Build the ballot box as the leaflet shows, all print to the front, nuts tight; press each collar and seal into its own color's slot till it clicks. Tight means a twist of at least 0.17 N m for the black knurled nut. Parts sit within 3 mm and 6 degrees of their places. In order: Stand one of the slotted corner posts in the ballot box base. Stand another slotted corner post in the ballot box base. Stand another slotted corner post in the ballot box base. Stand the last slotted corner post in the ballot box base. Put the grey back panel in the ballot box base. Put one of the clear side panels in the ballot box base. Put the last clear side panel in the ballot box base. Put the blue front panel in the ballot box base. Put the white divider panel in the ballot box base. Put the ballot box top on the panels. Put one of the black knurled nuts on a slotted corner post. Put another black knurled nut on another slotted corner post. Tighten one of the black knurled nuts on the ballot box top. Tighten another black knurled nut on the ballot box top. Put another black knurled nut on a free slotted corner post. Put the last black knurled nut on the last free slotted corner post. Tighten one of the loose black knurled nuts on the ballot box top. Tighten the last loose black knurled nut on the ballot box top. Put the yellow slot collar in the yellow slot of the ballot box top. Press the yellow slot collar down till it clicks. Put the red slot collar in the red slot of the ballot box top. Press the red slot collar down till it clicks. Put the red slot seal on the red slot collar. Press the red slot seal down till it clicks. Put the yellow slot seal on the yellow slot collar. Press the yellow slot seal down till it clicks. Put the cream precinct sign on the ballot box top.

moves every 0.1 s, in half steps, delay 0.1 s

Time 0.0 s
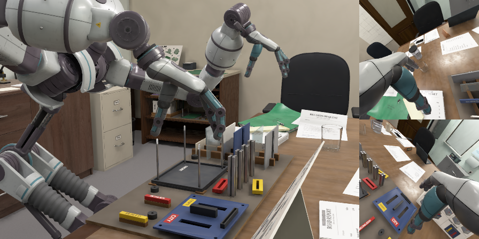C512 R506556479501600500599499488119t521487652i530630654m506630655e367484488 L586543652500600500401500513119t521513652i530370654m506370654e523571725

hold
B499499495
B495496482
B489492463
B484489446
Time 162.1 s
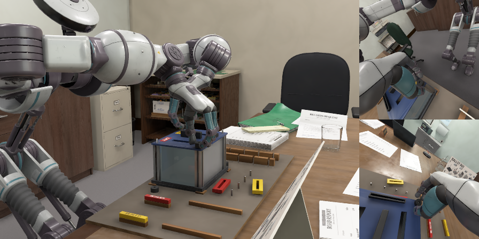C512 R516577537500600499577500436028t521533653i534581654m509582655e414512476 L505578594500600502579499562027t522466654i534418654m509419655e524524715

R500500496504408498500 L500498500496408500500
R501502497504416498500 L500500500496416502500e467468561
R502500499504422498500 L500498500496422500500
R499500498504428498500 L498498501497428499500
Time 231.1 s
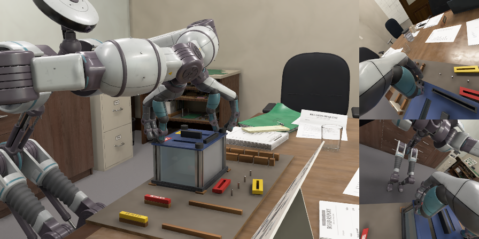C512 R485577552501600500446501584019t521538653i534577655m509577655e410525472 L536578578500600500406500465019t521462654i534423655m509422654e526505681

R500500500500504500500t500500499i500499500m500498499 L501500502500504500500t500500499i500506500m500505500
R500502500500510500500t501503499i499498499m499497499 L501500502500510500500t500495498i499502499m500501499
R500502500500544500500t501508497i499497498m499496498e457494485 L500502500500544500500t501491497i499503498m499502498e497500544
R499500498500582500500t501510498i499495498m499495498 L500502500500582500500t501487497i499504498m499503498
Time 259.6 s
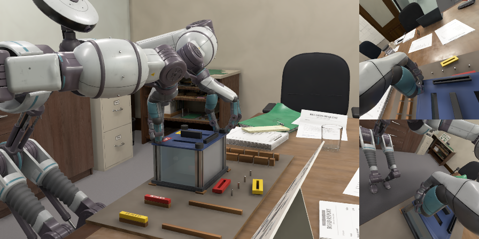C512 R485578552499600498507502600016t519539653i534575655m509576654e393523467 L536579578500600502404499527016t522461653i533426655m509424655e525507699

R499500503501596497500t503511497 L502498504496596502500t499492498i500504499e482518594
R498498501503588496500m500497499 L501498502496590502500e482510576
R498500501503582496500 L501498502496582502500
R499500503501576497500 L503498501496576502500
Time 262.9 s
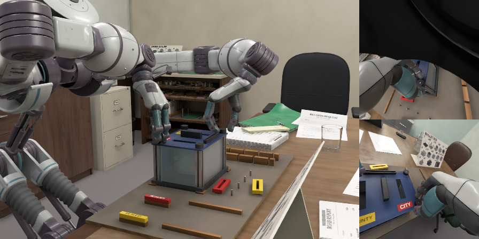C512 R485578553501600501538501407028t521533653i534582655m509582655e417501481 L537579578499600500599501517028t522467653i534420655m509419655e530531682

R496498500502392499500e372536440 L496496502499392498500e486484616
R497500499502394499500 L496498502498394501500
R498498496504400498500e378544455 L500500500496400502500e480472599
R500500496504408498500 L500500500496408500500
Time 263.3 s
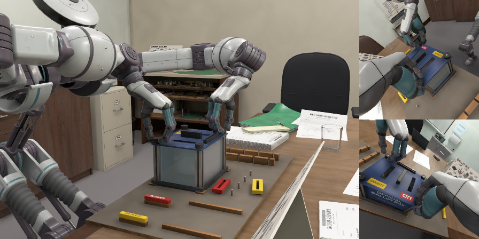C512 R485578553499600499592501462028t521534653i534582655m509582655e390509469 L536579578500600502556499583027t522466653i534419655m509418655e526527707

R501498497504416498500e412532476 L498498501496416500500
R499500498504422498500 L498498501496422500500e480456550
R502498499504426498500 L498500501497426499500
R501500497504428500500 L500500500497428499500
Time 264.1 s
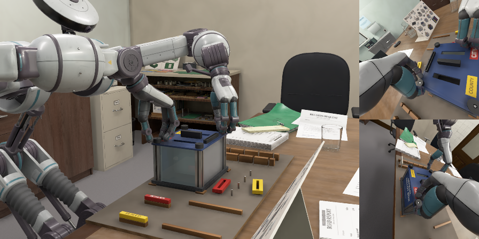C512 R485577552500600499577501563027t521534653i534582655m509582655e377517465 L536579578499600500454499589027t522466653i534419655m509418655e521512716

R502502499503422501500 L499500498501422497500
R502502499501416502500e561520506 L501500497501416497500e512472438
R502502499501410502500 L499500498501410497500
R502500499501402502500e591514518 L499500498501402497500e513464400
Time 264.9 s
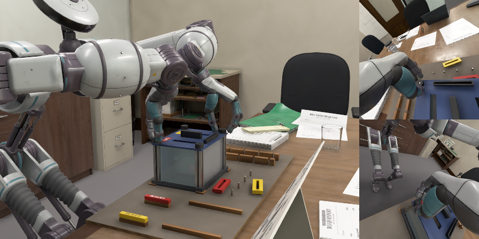C512 R485578552502600500462501592027t521534653i534582655m509582655e407525471 L536579578499600499402499481027t522466653i534419655m509418655e526505685

L497498499504476498500
R498496501497496504500 L498498501
hold
hold
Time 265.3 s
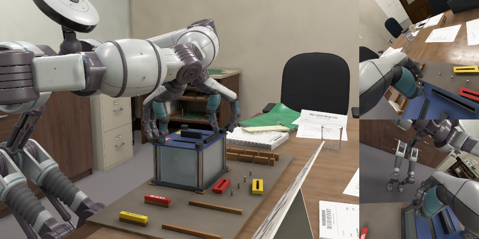C512 R485577552501600500445501583027t521534653i534582655m509582655e411524473 L536579578500600500407500464027t522466653i534419655m509418655e526505680

hold
hold
Rt500502500i500498500m500498500 Lt500497500i500502500m500502500
R498500501499502498500t500505500i500494500m500494500 L500500500500502500500t500494500i500506500m500506500
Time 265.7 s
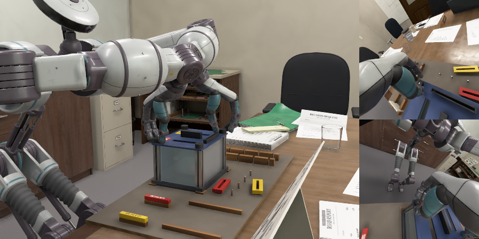C512 R485578552501600499445501583027t521534653i534582655m509582655e411524473 L536579578500600500407500464027t522466653i534419655m509418655e526505680

R500500500500504500500t500508500i500491500m500491500 L500500500t500491500m500509500
R500500500500504500500i500494500m500495500 L501500502500504500500t499495500i499506500m500505500
R500500500500504500500t500498500i500494500m500495500 L501500502500504500500t500501500i499506500m500501500e497492504
R500502500500510500500t501503499i499498499m500499499 L501500502501510502500t500496499i499501500m500502499
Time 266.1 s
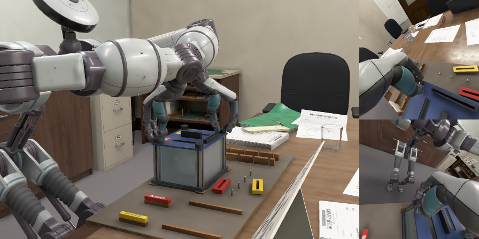C512 R485577552501600499447501585017t521538654i534576655m509576655e410524472 L536579578500600500406500466016t522461654i534425655m509424655e526505681

R500502500500544500500t501507498i499496499m500497499 L500500500501544502500t500491497i500501499m500503498
R499502498500582500500t501512497i499496498m500497498e420496473 L500500500500582500500t500488497i499503498m500505498e496510587
R499500498500604500500m500496498 L499500503497604499500e490514612
R498500501501608497500i499495498 L499498503497608499500
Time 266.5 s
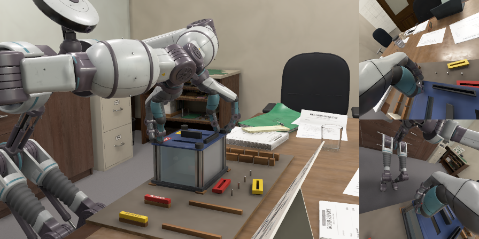C512 R485578552500600498473502596016t521538653i534575655m509575655e403524470 L536579578499600501400499493015t522461653i533426654m509425654e526505689

R498500501501602497500e400484478 L501500502498602501500e487532609
R498500501501596497500t503510498 L503500501498596501500e482516591
R498500501504588498500 L503498501496588502500
R498500501503580496500 L503498501496580502500e486514558
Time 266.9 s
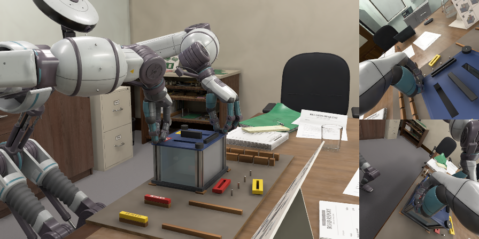C512 R485578552499600498550502587016t520538653i534574654m509575654e381519465 L536579578500600502425499566014t522460653i533426654m509425655e522509712

R499500503501574497500 L503500501496574502500
R499500503499572498500e474470502 L503498501496572502500
R499500503499570498500e489488501 L504498500496572502500
R499500503499570498500e504514498 L504498498498572501500e510544502
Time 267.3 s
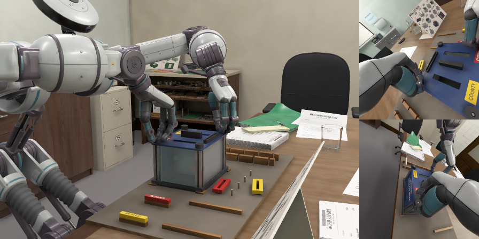C512 R485578552499600500583501556016t520539653i534574654m509575654e376516465 L536579579501600501462499593014t522460653i533426654m509425655e521512717

R499500503501572497500t505510497 L504500498499572503500
R501500502499574498500 L504500498499572503500
R500500504499574498500 L502498499499574503500
R500500504497580499500 L502500499499580503500t498490497i500503499
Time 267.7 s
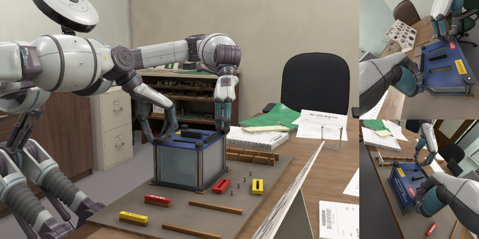C512 R485578552499600501600501509016t520539653i534574654m509575654e378517465 L536579579500600500511500599014t523460654i533426654m509425655e523521715

R502500504498590501500e596464527 L503500496501590502500e522534427
R502500504498598501500 L503500496501600502500
R502500504496604500500e631454549 L501498497501606502500e521520394
R502500504496608502500 L501500497501608502500
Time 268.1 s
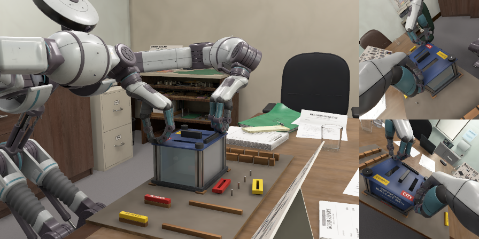C512 R485578552500600503582502443016t521539653i534574654m509575654e401510472 L537579579500600499573501568014t523460653i534426654m509425655e528530698

R502498504496610502500e631454567 L500498496502608499500e513504382
R502498504496590502500e599442565 L500498496503590501500
R502498504494550501500 L498498496504552500500
R501498502496516502500
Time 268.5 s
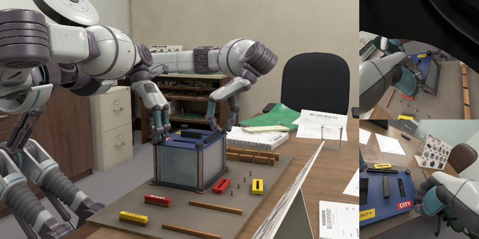C512 R485578552501600503533502406015t521539653i534574654m509576654e417503480 L537579578499600498599501514014t523460653i534425654m509425655e530531683

hold
L499498498
Rt502507499i499497499 Lt498493498m500504498
Rt501503500i500499500m500498500 L499498498500498500500t499497499i500501499m500501499
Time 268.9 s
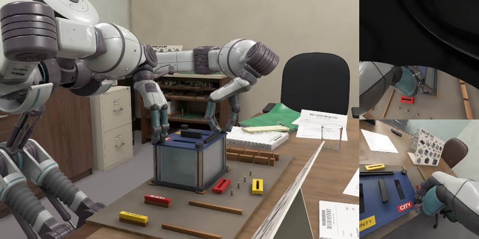C512 R485578553501600502527501404015t522540653i534574654m509576654e420501482 L537579578499600500600501506014t523460653i534425654m509425655e530531679

R500500500500498500500t500499500i500501500m500501500 Lt500501500i500499500m500499500
R500500500500496500500 L499498498500496500500
R502500499500496500500i500501500 Lt500501500i500499500m500499500
R500500500500496500500t500499500i500501500m500501500 L500500500500496500500i500499500m500499500
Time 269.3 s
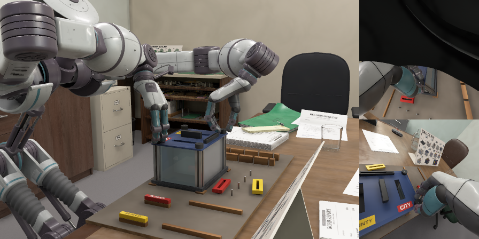C512 R485578553501600502528501404018t521538653i534576655m509577655e419501482 L537579578499600500600501508017t523462654i534424654m509424655e530531680

Rt500497500i500503500m500503500 L500500500t500502500i500497500m500497500
R500500500500496500500t500496500i500503500m500504500 L500500500500496500500t499505499i500494500m500495500
R502500499500492500500t500497500 L500500500500492500500i500495500
R500500500500460500500t500499500i500503500m500502500e462500481 L501500502499460498500t499502500m500497500e497496544
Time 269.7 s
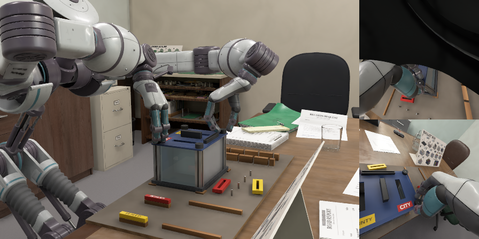C512 R485578553500600502530501405023t521536653i534578655m509580655e419501482 L536579578499600500600501510022t523464653i534421654m509421655e530531680

R500500500500422500500 L501500502499422498500
R497498499502398499500e386524445 L499498503500398500500e490490610
R496498500502392499500 L496498502498392501500
R497498499504396498500e371542450 L498498501496396500500e477476607
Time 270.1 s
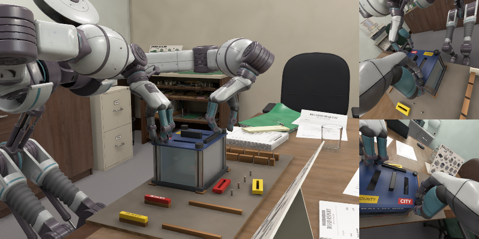C512 R485578553499600501569501427026t521534653i534581655m509582655e406503475 L537579578500600501585499552028t522466653i534418654m509418655e529530693

R499500498504402498500 L498500501496402500500
R501500497504410498500e397538468 L499498503496410500500
R499500498504418498500 L498500501496418500500
R501498497504422498500 L500498500496422500500
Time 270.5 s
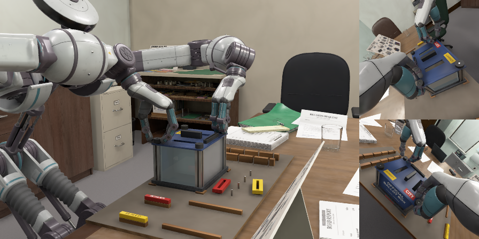C512 R485578553498600499600502495027t521534653i534581655m509582655e381512466 L537579578500600501526499597027t522466653i534418654m509418655e524523714

R501500497504426498500i499501500e455524491 L498500501497426499500e485450532
R501500497504428498500 L498500501497428499500
R502500499504430500500 L497500499499430498500
R502498499504430500500e504518498 L499500498499430498500e498478496
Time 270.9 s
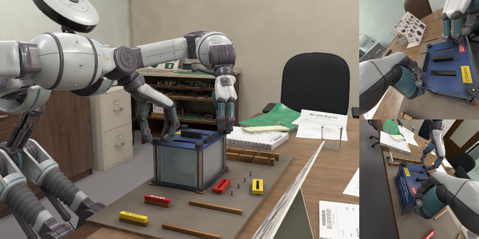C512 R484578552500600498589501545027t521534653i533582655m509582655e376516465 L536579578499600500475500597027t522466653i534418654m509418655e521514717

R502500499503428501500 L499500498499428498500
R502500499503426501500 L500502500499426498500
R502502499503420501500e549520505 L500500500501420497500
R502502499501414502500 L499502498502414499500e513472436
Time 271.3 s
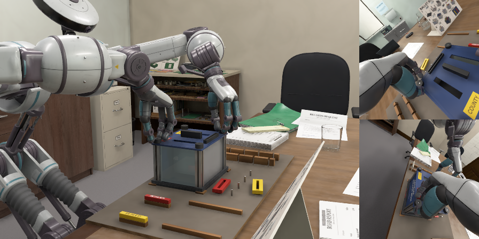C512 R485577552500600499556501583027t521535653i533582655m509582655e381520465 L536579579499600500431500572027t522466653i534418654m509418655e522511712

R503500501501408502500 L499500498502408499500
R503498501501400502500 L501500497502400499500e513464395
R503502501501394502500 L499500498504394498500
R503500501499392503500e610512533 L501500497504392498500e508474376
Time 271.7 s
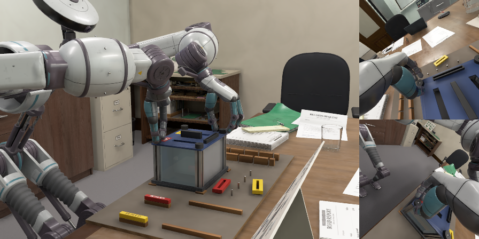C512 R485577552502600499494501600027t521535653i533582655m509582655e398524468 L536579578498600499401498515027t522466653i534418654m509418655e525505694

R503502501499408503500 L499500498505408497500
R501500502499446503500 L499498498505446497500
hold
L498498501
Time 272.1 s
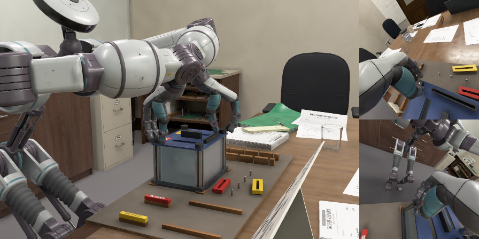C512 R485578552502600500446501584027t521535653i533582655m509582655e410525472 L536579578499600499406499465027t522466653i534418654m509418655e526504681

hold
Ri500499500m500498500 Lt499498500m500501500
R502500499t500504500i500495500m500495500 Lt499495500i500503500m500505500
R502500499498502501500t500507500i500492500m500492500 L500500500500502500500t500491500i500507500m500508500
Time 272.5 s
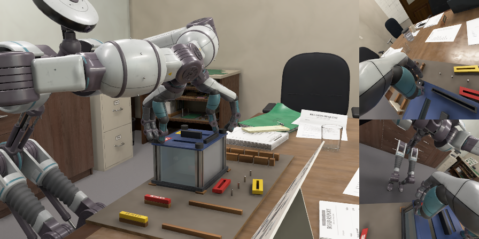C512 R485578552501600499445501584026t521535653i533582655m509581655e410525472 L536579578500600501407500464026t522465653i534418654m509419655e526504680

Rt500510501m500494500 Lt500495500i500510500m500505500
R500500500500504500500t500499501i500494500m500494500 L500500500500504500500t500501500i499504500m500505500
R500500500t501501499i500498499m500499499 L500500500500504500500t500497499i499500500m500502499
R500502500500506500500t501505497i500497498m499497498e492492497 L500500500500506500500t500493498i499500499m500503498
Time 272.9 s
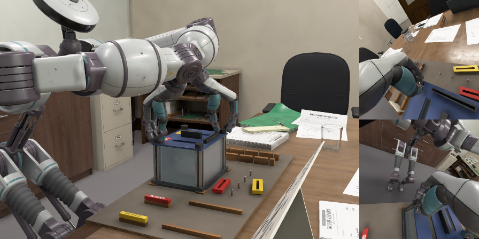C512 R485578552501600499446502584017t521538654i534576655m509575655e410525472 L536579578500600501406500465017t521462654i534425655m509424655e526504680

R500502500500536500500t501510496i499496498m499497497e464494486 L500500500500536500500t501489497i500502499m500503498
R500500500500576500500t501509497e427492474 L501500502500576500500t501489497i500503499m500504498e496504582
R497498499500602500500t501509498i499495499m500497499 L499498503498602501500m500504499
R498498501502608499500e392488471 L501498502498608501500t500489498i499503500m500504499e489522617
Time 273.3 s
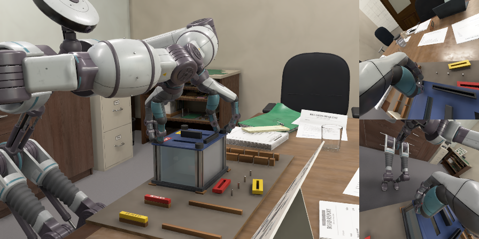C512 R485578552500600498478502598016t521539652i534576654m509574654e399523469 L536579578500600502400500499015t522461653i534425654m509425654e525505693

R498498501502604499500 L503500501498604501500i499503499m500505498
R498498501503596496500t503509498e410478484 L503498501496596500500e482518594
R498500501503590496500 L503500501496588502500e483516580
R498498501501582497500 L503498501496582502500e486514558
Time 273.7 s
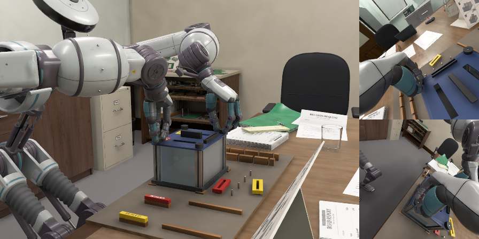C512 R485578552499600498547502588016t520538653i534575655m509574654e382519465 L536579578500600502423499564015t522460654i533426654m509425654e522509711

R498500501501576497500 L503500501496576502500
R497500504501572497500 L503500501496572502500
R497500504501570497500e484496499 L502500499496570502500e499526516
R499500503500570500500e503516496 L504500498498570501500e504542504
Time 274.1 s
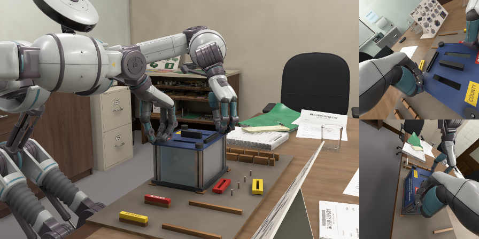C512 R485578552499600499582501558016t520538653i534575655m509574654e376515465 L536579579500600501460499592015t522460654i533425654m509425654e521512717

R500500504500572500500 L504500498498572501500
R500500504499574498500 L504500498499574503500t498490497
R500500504499574498500 L502500499499574503500
R500500504497578499500 L501500497499578503500e520540450
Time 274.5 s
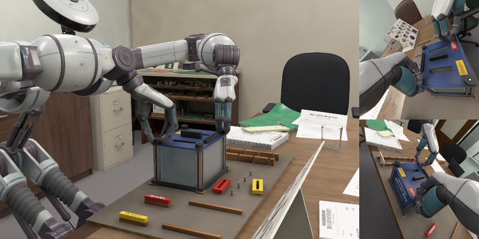C512 R485578552499600501600501505016t520539653i534575655m509574654e380516466 L536579579501600500515500599015t523460654i534425654m509425654e524523714

R500500504498588501500 L501500497501588502500
R500500504497596499500e610460533 L503500496501598502500
R502500504497604499500 L501500497501604502500
R502500504496608502500t505509498e637456557 L500500496501608502500e519514386
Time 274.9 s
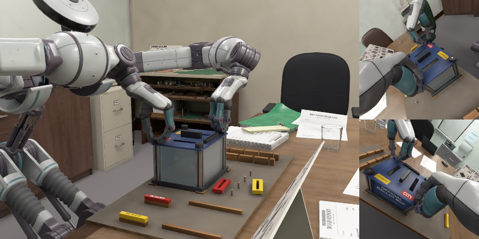C512 R485578552500600503584501446016t520539653i534575655m509575654e399510471 L537579579500600499570500571014t523460654i534425654m509425654e528530699

R503500505496608502500e634462563 L500500496503610501500t497490497
R502498504496596502500e607442568 L500498496503596501500
R502498504496558502500 L498500496503558501500
R502498504496522502500
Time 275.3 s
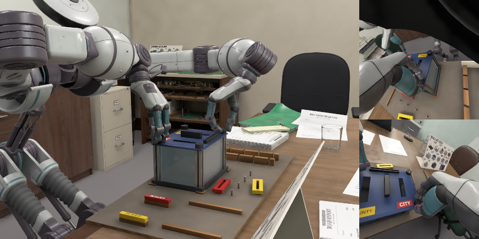C512 R485578552501600503530502405016t520539653i534575655m509575654e418501482 L537579578499600498599501510014t523459653i534425654m509425654e530531681

L497498499504504498500
hold
Rt504508498 Lt496491497i500503499m500503499
Rt502503499i500498499m500498499 L499500498t498496499i500501500m500501500
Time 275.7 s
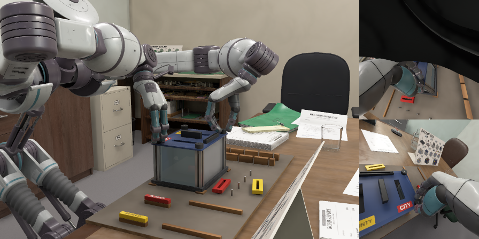C512 R485578553501600502527502404016t520539653i534575655m509575655e419501482 L537579578500600500600500506014t523460653i534425654m509425654e530531680

R503500501500498500500t500499500i500501500m500501500 L499500498501498502500t500501500i500499500m500499500
hold
R503500501500496500500t500499500i500501500m500501500 L499500498500496500500i500499500
Ri500501500m500501500 Lt500501500i500499500m500499500
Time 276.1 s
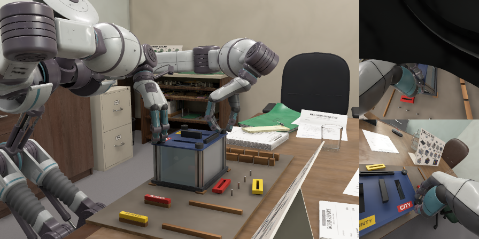C512 R485578553501600502528502404019t520538653i534577655m509577655e419501482 L537579578499600500600501507018t523462654i534424654m509424654e530531680

R500500500500496500500t500498500i500502500m500502500 L500500500500496500500t500501500i500498500m500498500
R500500500500496500500t500496500i500504500m500504500e496492502 Lt499505500i500494500m500495500
R500500500500496500500t500497500 L500500500500496500500t499505499i500494500m500495500
R500500500500468500500t501499500i500503500m500503500 L500500500500472500500t499503499i500496500
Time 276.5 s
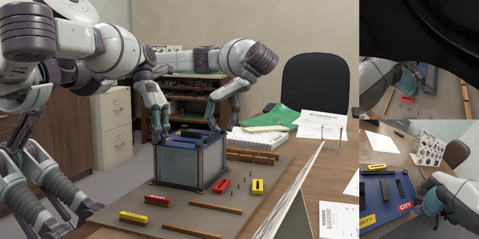C512 R485578553501600502531501405024t520535653i534579655m509580655e419500482 L537579578499600500600501510024t523465654i534420654m509421654e530531680

R498500501500428500500e429514459 L501500502500438500500i500500501e497498566
R497500499500400500500 L499500503500416500500t499499500i500501500
R496498500502392499500e372536440 L497496504497408499500e489490599
R496498497502396499500 L496498502497410499500
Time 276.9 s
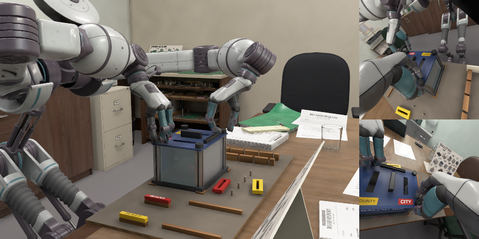C512 R485578553499600501573501431027t521535653i534582655m509582655e402505473 L537579578500600501586499550027t522466653i534418655m509418654e529530695

R499498498504400498500e378544455 L501500502496416500500e482482591
R501500497504406498500 L500500500496434502500
R501500497504412498500e412536476 L500502500496462502500
R501500497504418498500 L500504500
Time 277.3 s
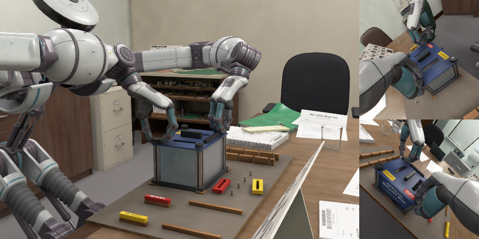C512 R485578553498600499600502493027t521535653i534582655m509582655e382512467 L536579578500600501550499587027t521466653i534418654m509418654e526527707

R501498497504422498500
R501498497504426500500e470516493
R501500497504426500500
R502500499504426500500
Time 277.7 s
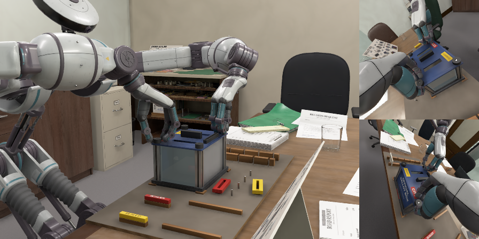C512 R485577552499600499589502545027t521535653i534582655m509582655e376515465 L537580578499600500548500588027t521466653i534418654m509418654e526527708

R502502499503426501500
R502500499503428501500e531522500
R502502499503448501500
R502502499
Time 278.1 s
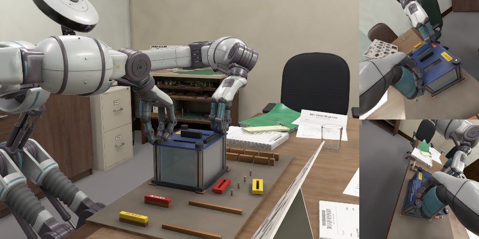C512 R485578552500600499561501579027t521535653i534582655m509582655e379519465 L537580578500600500548500588027t521466653i534418654m509418654e526527708

R500504500
hold
hold
hold
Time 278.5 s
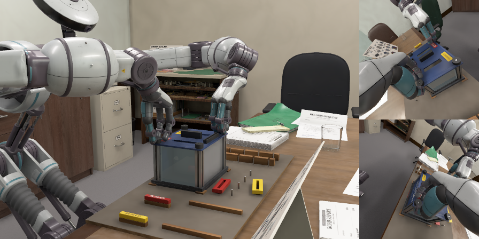C512 R485578552500600499553501585027t521535653i534582655m509582655e381520465 L537580578500600500548500588027t521466653i534418654m509418654e526527708

hold
Rt501502501i500497500m500496500 Lt500498500i500502500m500503500
Rt501504501i500495500m500494500 Lt500496500i500504500m500505500
Rt501505501i500495500 Lt500496500m500505500
Rt500501500i500494500m500494500 Lt500496500i500504500m500505500
Ri500494500m500494500 Lt500501500i500504500m500505500
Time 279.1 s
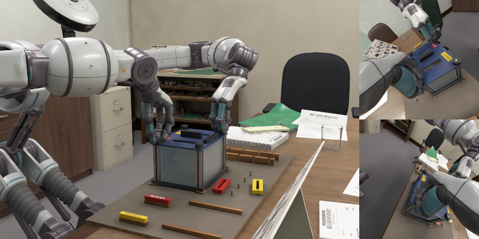C512 R485578552499600499553501585020t521537654i534577655m509577655e381520465 L537580578500600500548500588021t521463653i534422654m509423654e526527708

Ri500494500m500499499 Li500504500m500505500
Rt501507498i499498499m500497498 Lt500497499i500501500m500502499
Rt502521494i498493497m499492496 Lt501483496i498506498m499507497
Rt503529491i497489496m499487495 Lt503471490i498512495m499512493
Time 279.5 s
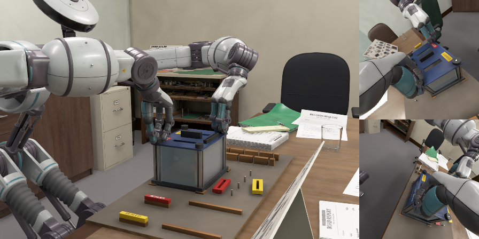C512 R485578552499600499553501585016t521538653i534573655m509574654e381520465 L537580578500600500548500588016t521462653i534425654m509426655e526527708

Ri498488496 Lt504466487i497515494m499516492
Ri498487495
Rt503530489i498486495m499486494 Lt504467487i497515494
Rt503534487i497484494m499485493
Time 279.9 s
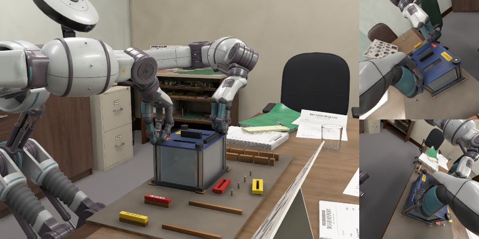C512 R485578552499600500553501585014t522539653i534573655m508573654e381520465 L537580578499600500548500588014t521460653i533425654m510427654e526527708

Rt503535486i497484493m499484492
hold
R501500502500502500500 L499500498500502500500
R501500502500524500500 L500498500500524500500
